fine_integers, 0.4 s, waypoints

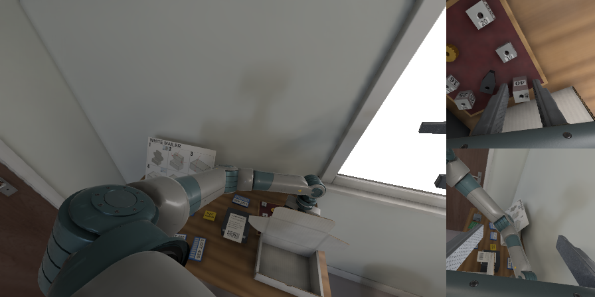R 543 -61 600, -18 93 -33, 95 25 19, 128. L 563 73 41, -27 -5 -96, 19 -98 0, 42. Base. Camera 119 59 781, 56 55 -62, 70 -71 0
54286,-6088,60012,-11434,-17057,-10399,12800,56271,7298,4077,30730,2950,-4381,4209,0,0,0

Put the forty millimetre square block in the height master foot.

54330,-6057,59993,-11433,-17063,-10398,12800,56270,7311,4086,30748,2912,-4266,10,13,22,-1
